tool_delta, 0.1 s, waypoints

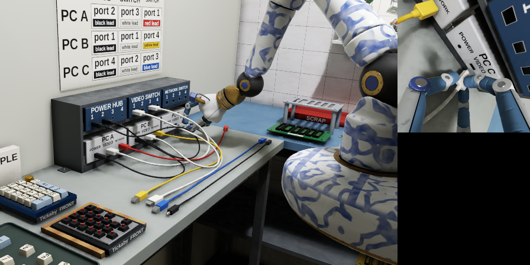R -16 338 1185, -67 62 41, 20 -39 90, 12, tips 0 -17 146, 7 4 141, -15 8 146. Base. Camera 383, 2 29 96, 100 -6 0

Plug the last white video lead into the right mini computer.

R498499503501501500489t499520489i497498498m521478482 B500500500
